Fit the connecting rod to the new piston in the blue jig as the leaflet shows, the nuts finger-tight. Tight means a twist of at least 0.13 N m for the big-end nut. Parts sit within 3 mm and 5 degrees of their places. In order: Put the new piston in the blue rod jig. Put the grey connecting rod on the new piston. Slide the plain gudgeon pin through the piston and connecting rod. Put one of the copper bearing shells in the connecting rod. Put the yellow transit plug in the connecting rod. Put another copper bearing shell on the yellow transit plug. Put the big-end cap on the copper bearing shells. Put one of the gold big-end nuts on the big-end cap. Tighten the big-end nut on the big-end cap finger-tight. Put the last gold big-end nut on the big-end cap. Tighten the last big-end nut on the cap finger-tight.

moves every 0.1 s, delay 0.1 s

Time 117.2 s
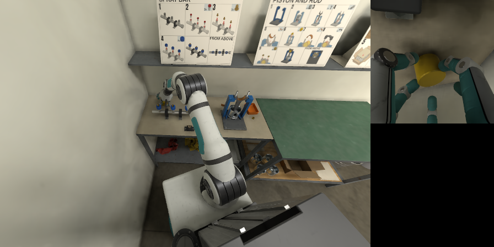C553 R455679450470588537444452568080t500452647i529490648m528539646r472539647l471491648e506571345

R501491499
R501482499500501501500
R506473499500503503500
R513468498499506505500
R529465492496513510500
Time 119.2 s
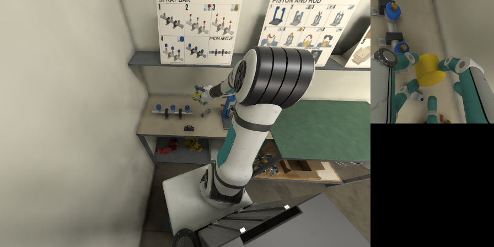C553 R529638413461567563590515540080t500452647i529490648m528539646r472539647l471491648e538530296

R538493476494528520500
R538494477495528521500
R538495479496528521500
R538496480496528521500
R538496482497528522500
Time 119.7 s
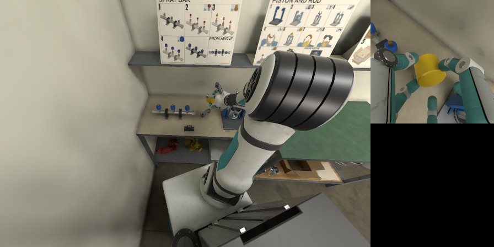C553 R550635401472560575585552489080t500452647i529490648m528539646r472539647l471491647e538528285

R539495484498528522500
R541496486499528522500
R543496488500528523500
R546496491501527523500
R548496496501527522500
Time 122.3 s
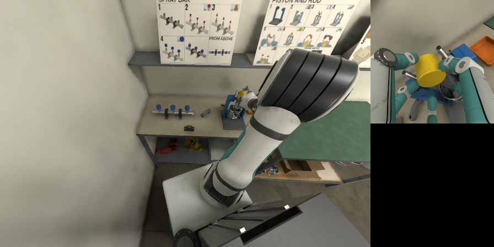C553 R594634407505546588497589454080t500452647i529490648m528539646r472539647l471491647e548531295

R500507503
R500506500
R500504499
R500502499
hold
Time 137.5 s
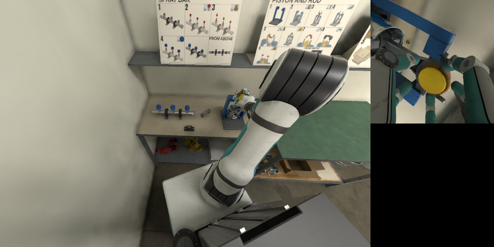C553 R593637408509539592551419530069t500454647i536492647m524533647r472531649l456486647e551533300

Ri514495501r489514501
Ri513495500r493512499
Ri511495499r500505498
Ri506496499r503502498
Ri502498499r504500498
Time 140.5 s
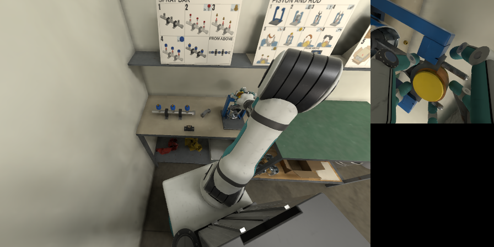C553 R594637413509539592551419530078t500454647i554482647m523531646r467546647l456485647e552534302

Rr499499500
R500499500
R500499499r498499499
R501498496r499499500
R502498492r500501500
R502498492r501501500
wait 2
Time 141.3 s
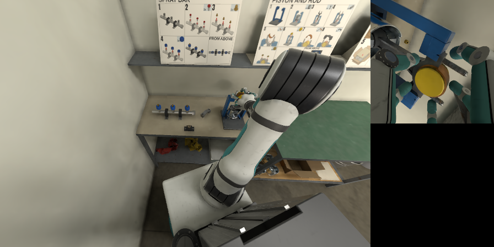C553 R594637411509539592551419529079t500454647i554482647m523531646r466546647l456486647e551533301

R500500496
R500500492
R501501491
R501502494
R500501497
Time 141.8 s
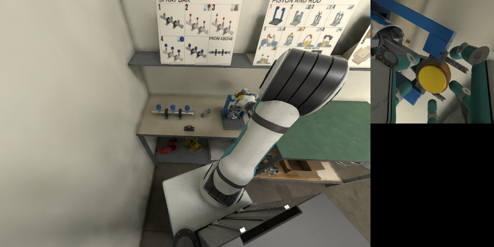C553 R594637408509539592551419529079t500454647i554482647m523532646r466546646l456486647e551533300

hold
Rm499498500
Rm498498500
Rm497497499
R500500501m497496499
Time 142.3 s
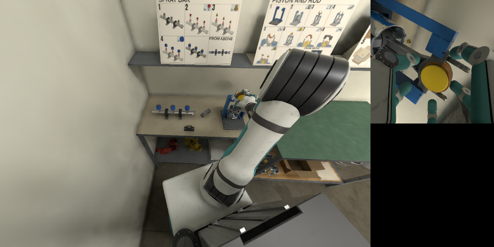C553 R594637408509539592551419529079t500454647i554482647m523532647r466546646l456486647e551533300

R500501503
R500501504m497496499
R500500504
hold
Rm498496499
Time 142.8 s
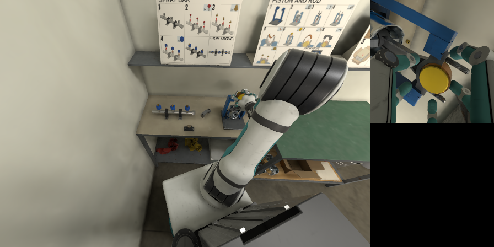C553 R594637409509539592551419529078t500454647i554482647m522531647r466546646l456486647e552533301

Rm499496499
Rm500496499
Rm500497499
R500499499m500498499
R500497498m500499500
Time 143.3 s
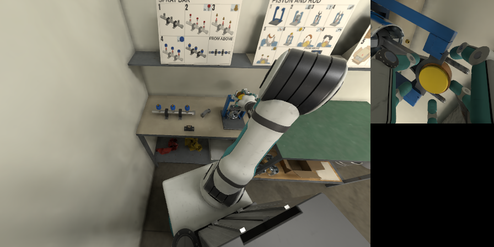C553 R594637409509539592551419529078t500454647i554482647m523530646r466546646l456486647e551533300

R501497494m500500501
R501497490m500501501
R500498488
R500500488m500501500
R500502491
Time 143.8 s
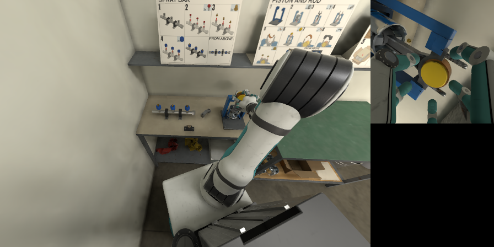C553 R595636405509539592551419530078t500454647i554482647m523531647r466546646l456486647e550532297

R501502495
R500502497
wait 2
R500499500
hold
R500499501
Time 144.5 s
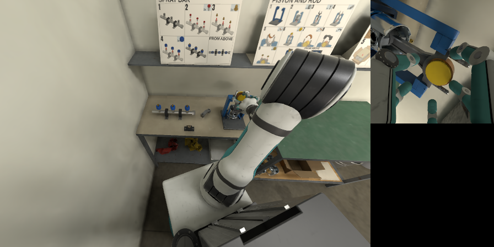C553 R595637403509539592551419529078t500454647i554482647m523531647r466546646l456486647e551532297

R500500502
R500500503
R500499503
R500499503
R501499503
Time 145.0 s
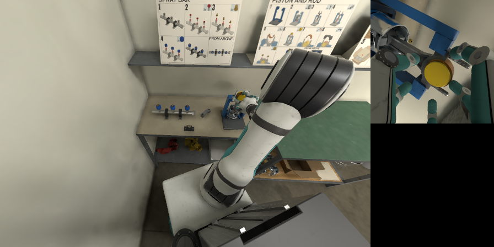C553 R595637405509539592551419529078t500454647i554482647m523531647r466546646l456486647e551533298

hold
R500500500
hold
hold
R499495489t500496500i493502500m507509500r505494500l497499500
R499490479t500493500i496501500m510514500r502497500l493498500
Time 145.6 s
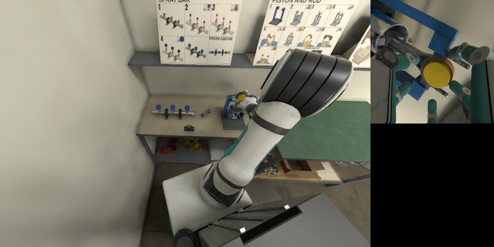C553 R595637405509539592551419530079t500454647i554482647m523532647r466546646l456486647e550532297

R499487471500499500500t500490500i501500500m510514500r499500500l491497500
R495490470499497499500t500489500i507498500m507511500r496505500l489496500
R478496480495487494500t500489500i510497500m506509500r494508500l489496500
R460502493492476489500t500492500
R452508504490470486500l495498500
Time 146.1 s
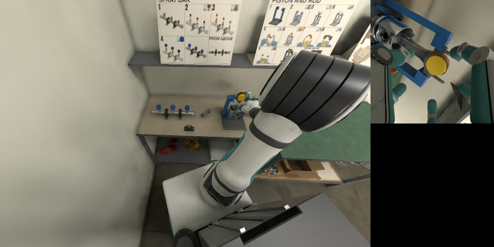C553 R588633393500543590542418539106t500439647i558481647m536550647r464549647l443481647e544529287

R451513510490468484500r499502500
R452516512490468483500
R454517512491469483500
R457517512492469483500
R460519511492469482500
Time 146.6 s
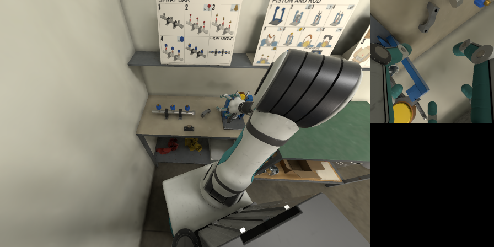C553 R564641397471561574492422562111t500436647i561480647m537552647r463551647l439480647e544530291

R464519511493469482500
R469520511493469482500
R475522513492470482500
R480525515491471481500
R487528520490472479500
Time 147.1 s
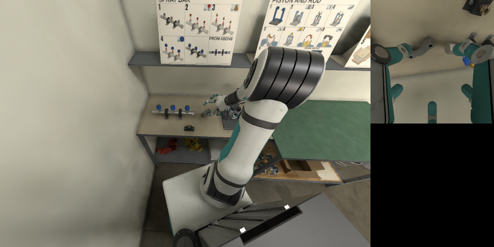C553 R546652403461581543435443550111t500436647i561480647m537552647r463551647l439480647e544533304

R495532524490475477500
R503540526491480477500
R508543526493485480500
R507528516496492488500
R504509504499498495500
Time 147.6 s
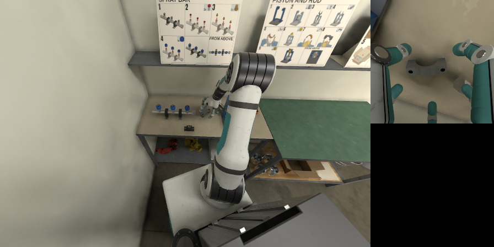C553 R545672414485598514404482522111t500436647i561480647m537552647r463551647l439480647e542546328

R502499498
hold
hold
hold
R499507500
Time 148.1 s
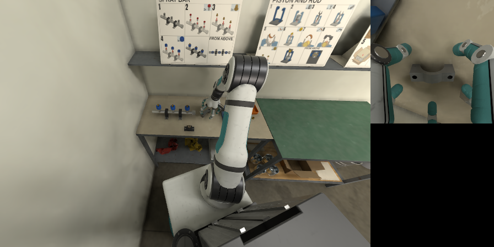C553 R546675416489598513403486521111t500436647i561480647m537552647r463551647l439480647e541548330

R498515501
R498517502
R498514501
R499512500
R499511500
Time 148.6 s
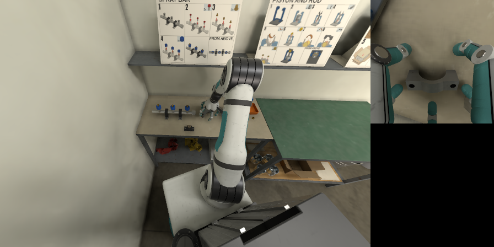C553 R545682417489598513403486521111t500436647i561480647m537552647r463551647l439480647e541551334

R499506500
hold
hold
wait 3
Rm491487500l515505500
Rm493489501l512504501
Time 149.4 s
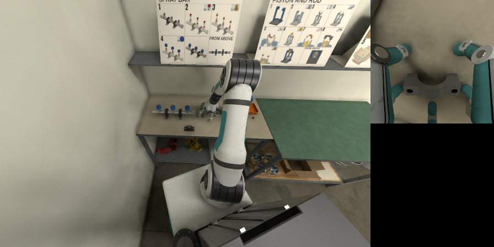C553 R545685417489598513403486521111t500436647i561480647m537551647r463551647l440480647e541553335

Rm493490501l512504501
Rm493491501l511504501
Rm492490501l511505501
Rl511505500
hold
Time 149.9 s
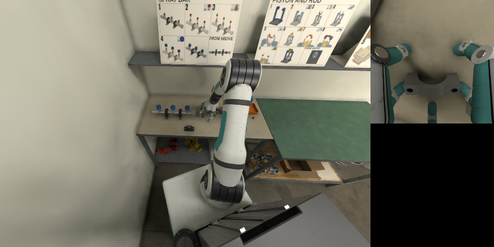C553 R545684417489598514403486521106t500436647i561480647m533544649r463551647l448482649e542552335

Rm492491499
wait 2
R501494498
R502485497
R504473496
R505463495500500501500
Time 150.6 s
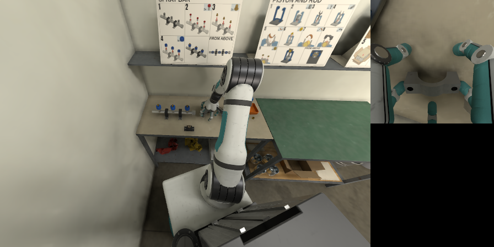C553 R545679416489598513403486521106t500436647i561480647m534543650r463551647l448481649e541549332

R507452492500501501500
R510444488500503500500
R513441482501505500500
R515443477500507500500
R518447472500509500500
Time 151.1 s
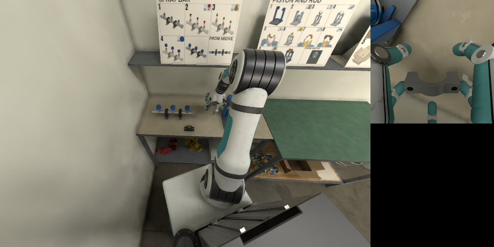C553 R550654410489598515405485526105t500436647i561480647m534543650r463551647l448481649e541539318

R520450469499512500500
R524453466498516501500
R529457469497521501500
R539464484496524500500
R548470502496526500500
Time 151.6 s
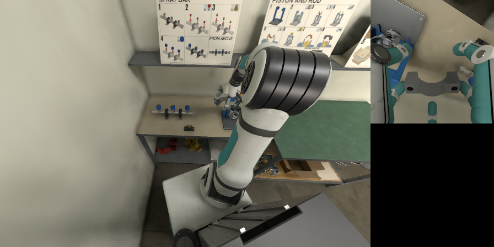C553 R566628395493599515419486557105t500436647i561480647m534543650r463551647l449481649e540530295

R552475518498523500500
R552480527500519499500
R549485532502516498500
R544490531504513498500
R527494519503507498500
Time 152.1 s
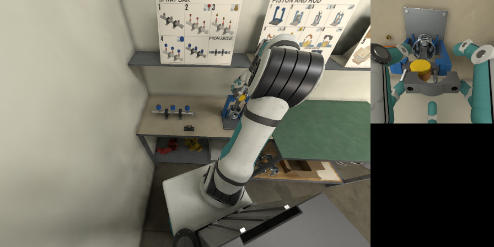C553 R592619408500599516443486581105t500436647i561480647m534543650r463551647l449481649e549536308

R510497506
hold
R498498498501500500500
hold
hold
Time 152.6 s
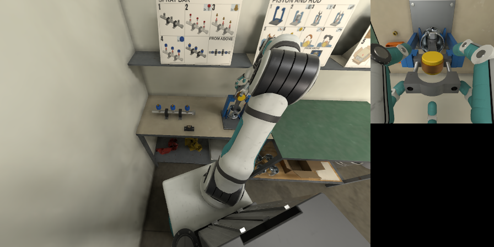C553 R594618410501598517445486582105t500436647i561480647m534543650r463551647l448481649e550536309

R500498499
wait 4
R500498498
hold
hold
hold
R499499498
R499501499500501500500
R499502500
R499503500
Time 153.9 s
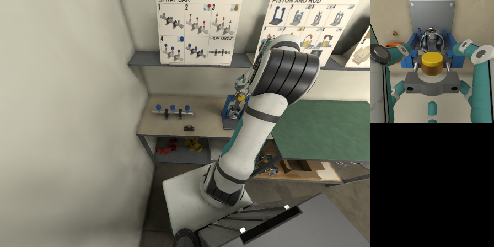C553 R594619410501599517445486583105t500436647i561480647m534543650r463551647l448481649e550536309

R500504499
R500504499
R500504499
R499504499
R500504498
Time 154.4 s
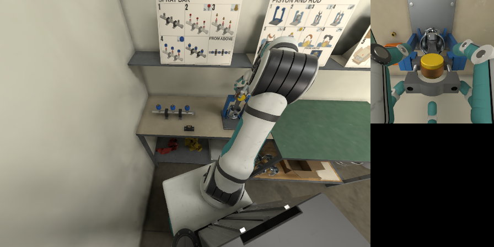C553 R594623410501599517445486583105t500436647i561480647m534543650r463551647l448481649e550537310

R500504498
R500504498
R499504499
R499504499
R500504498
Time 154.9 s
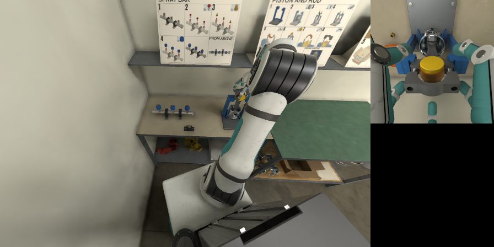C553 R594626410501599517445486583105t500436647i561480647m534543650r463551647l448481649e551537311

R500503498
R500503499
R500504499
R500504498
R500504498
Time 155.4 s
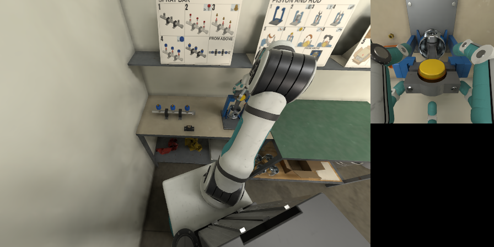C553 R594629410501599517445486583105t500436647i561480647m534543650r463551647l448481649e551538312

R500503498
hold
R499499499
hold
hold
Rm506509500l490497500
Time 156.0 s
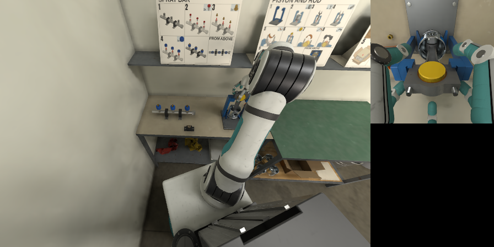C553 R594630410501598517445486583105t500436647i561480647m534543650r463551647l448481649e551538312

Rm510514499l483495499
Rm511515499l483494499
R500500498m504507498l492498498
Rm498499498l502502498
Rm497498499l503503499
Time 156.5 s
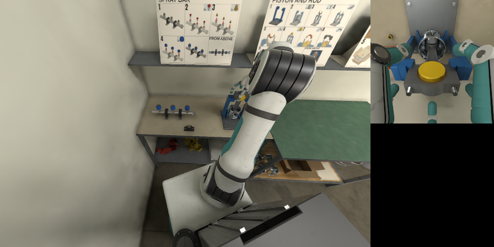C553 R594630410501598517445486583116t500436647i561480647m543556649r463551647l433477648e551538312

Rm497497499l504502499
Rl502501499
hold
Rm499500499
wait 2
R500492498t500501500i499500500m499499500r501499500l501501500
R500486496t500504500i496501500m497496500r503496500l505502500
R500483495t500507500i492503500m495493500r505493500l508503500
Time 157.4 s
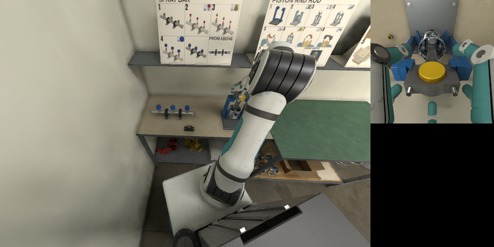C553 R594629410501598517445486583111t500437647i560480647m538552647r463551647l438480647e551537311

R500483495t500510500i490503500m494492500r506491500l510503500
R502482494499499499500t500510500i489504500m493491500r507491500l511503500
R506481491t500510500i489504500m493491500r507490500l511504500
R515484486497497500500t500510500i489504500m493490500r507490500l511504500
R524490482495494500500t500511500i489504500m493490500r507490500l511504500
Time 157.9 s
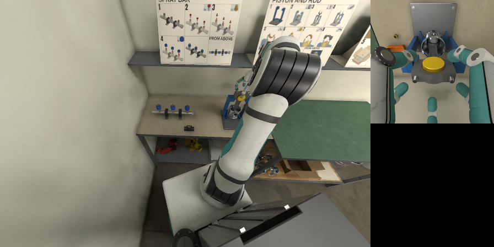C553 R595620407502599517444487582085t500449647i547485647m530541647r471540647l451484647e550536308

R529499482494493501500t500511500i489503500m493490500r507490500l511504500
R530505482494494501500t500511500i488503500m493491500r507491500l511504500
R530511483494494502500t500511500i488503500m493491500r507491500l511504500
R529514484494494502500t500511500i488504500m493490500r507491500l512503500
R527518486494493502500t500506500i494502500m497495500r503495500l506501500
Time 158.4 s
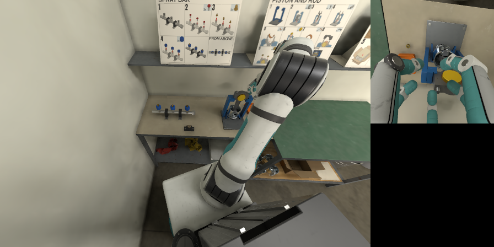C553 R611622397497600506435494576046t500468647i529490647m519526647r482525647l469490647e558540311

R526520487494493502500t500506500i495502500m497495500r503496500l506501500
R525522490495493502500t500503499i495502498m497496498r503496498l504502498
R523524492496493502500t500508497i488504495m493491495r507490495l511504495
R521526494497492502500t500501499i499501499m499499499r501499499l501501499
R520528495497492502500t500499501i503499501m501501502r498503502l499500502
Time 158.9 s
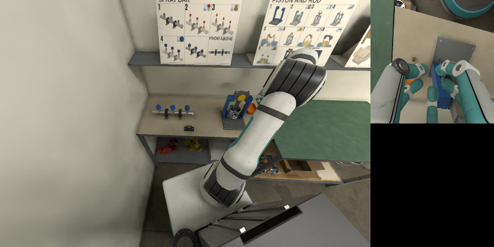C553 R624632392493600496426498568028t500477646i520494645m513518645r488517645l478493645e566546317

R518529498498492502500
R516530501499491501500
R513531505500491500500
R511531507501491500500
R509531510502490499500
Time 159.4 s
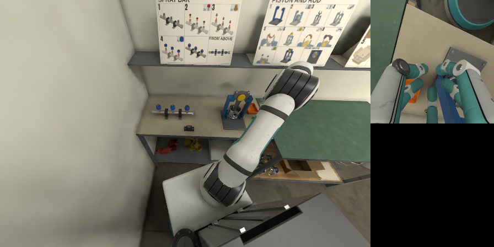C553 R633651393491599491416497554032t500476647i522493646m514519647r486519647l477493647e576558325

R507530512502490498500
R504530515503491497500
R502529518504491497500
R500528519504491497500
R499527520504492497500
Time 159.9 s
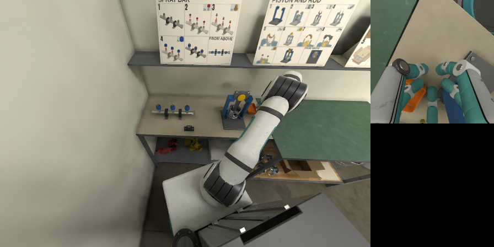C553 R637667401496600495407498538032t500476647i522493646m514519647r486520647l477493647e579568332

R497528518504493497500
R496527515504494497500
R497516508
hold
R500499499501500499500
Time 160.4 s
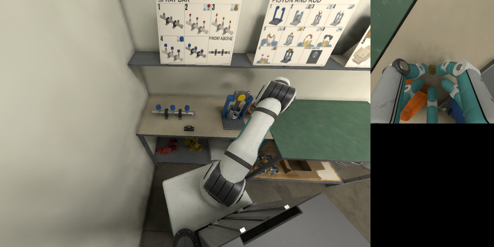C553 R636680409500600499404500528032t500476647i522493646m514519647r486520647l477493647e580573336

hold
hold
R499507498
R499515498
R499517499500500501500
